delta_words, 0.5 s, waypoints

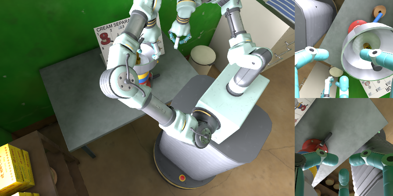R 181 756 747, 0 100 0, 68 0 -73, 22, tips 0 -19 132, 16 9 132, -16 10 133. L 26 623 573, 6 100 4, -100 7 -4, 60, tips 0 38 140, 32 -19 139, -33 -19 140. Base. Camera 1055, 3 88 48, 100 -3 0

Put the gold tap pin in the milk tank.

R right 0 tipaway 0t500500500i501499500m500500500 L right 2 down 3 near 3 tipaway 0t500499500i500500500m500500500 B500500499
